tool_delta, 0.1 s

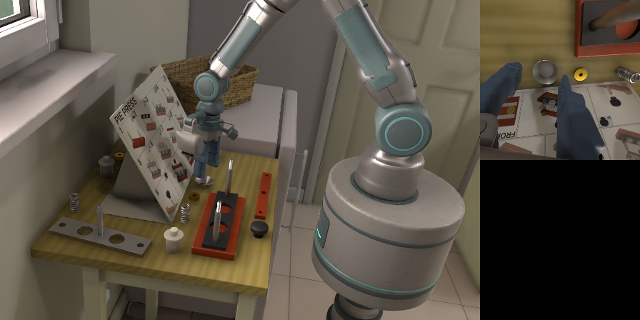R -36 652 1115, -5 100 -8, -44 -9 -89, 63. Base. Camera 710, 5 47 88, 99 -11 0

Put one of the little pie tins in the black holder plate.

R499500504500500500500 B500500500
